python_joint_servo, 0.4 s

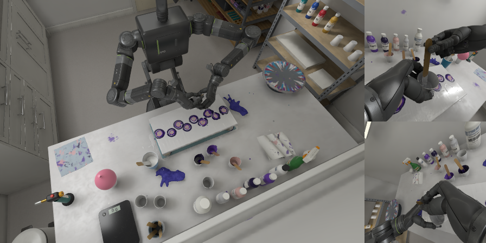R joints 66 32 -45 105 76 -62 97, 507 17 323, -18 94 -29, 91 4 -42, 0, tips 15 39 125, 24 50 126, 7 53 126, -10 42 59, -22 41 53. L joints 93 50 -96 116 64 -27 90, 474 19 226, -12 -77 -63, -99 16 -1, 45, tips 15 -14 124, 21 -75 125, 4 -74 125, -13 -70 122, -28 -71 109. Torso joints 256. Base. Camera 977 -279 1097, -43 18 -89, 38 92 0
right.servo_j([1.158, 0.558, -0.781, 1.839, 1.325, -1.085, 1.685])
right.gripper.move(0.000)
right.move_thumb(0.015, 0.039, 0.125)
right.move_index(0.024, 0.050, 0.126)
right.move_middle(0.007, 0.053, 0.126)
right.move_ring(-0.010, 0.042, 0.059)
right.move_little(-0.022, 0.041, 0.053)
left.servo_j([1.629, 0.877, -1.674, 2.033, 1.113, -0.465, 1.571])
left.gripper.move(0.045)
left.move_thumb(0.015, -0.014, 0.124)
left.move_index(0.021, -0.075, 0.125)
left.move_middle(0.004, -0.074, 0.125)
left.move_ring(-0.013, -0.070, 0.122)
left.move_little(-0.028, -0.071, 0.109)
torso.move(0.256)
base.move(0.000, 0.000, 0.000)

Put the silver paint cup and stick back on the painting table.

right.servo_j([1.160, 0.539, -0.787, 1.750, 1.412, -1.146, 1.699])
right.move_thumb(0.016, 0.047, 0.123)
right.move_index(0.023, 0.048, 0.126)
right.move_middle(0.006, 0.050, 0.125)
right.move_ring(-0.010, 0.041, 0.059)
left.servo_j([1.630, 0.866, -1.673, 2.031, 1.125, -0.465, 1.568])
left.gripper.move(0.030)
left.move_thumb(0.015, -0.022, 0.123)
left.move_index(0.021, -0.071, 0.125)
left.move_middle(0.004, -0.072, 0.125)
